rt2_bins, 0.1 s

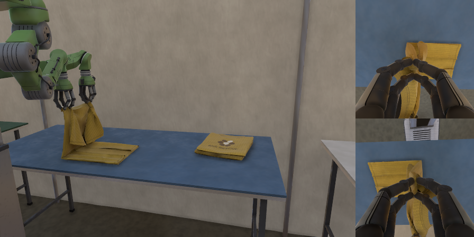R 331 -121 291, 0 0 -100, 6 100 0, 1, tips 18 -7 145, 18 10 146, -18 5 147, -18 -11 147. L 536 -133 290, 0 0 -100, -5 -100 0, 0, tips 18 3 147, 18 -12 146, -18 -5 148, -18 4 146. Base. Camera -837 -983 548, 95 21 -24, 21 -98 -2

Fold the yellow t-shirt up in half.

0 128 129 128 128 128 128 255 128 128 128 128 128 128 128 128 128 128 128 128 128 129 128 128 128 128 255 128 128 128 128 128 128 128 128 128 128 128 128 128 128 128
